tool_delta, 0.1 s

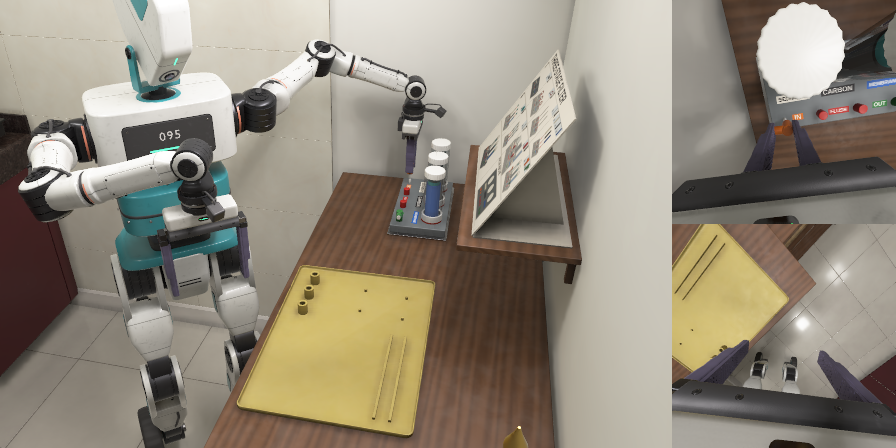R -256 733 980, 0 100 0, -91 0 -40, 128. L 225 896 1784, 0 100 0, -25 0 -97, 30. Base. Camera 985, -1 53 85, 100 1 0

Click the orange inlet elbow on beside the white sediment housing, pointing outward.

R500500500 L500495515501501498488 B500500500
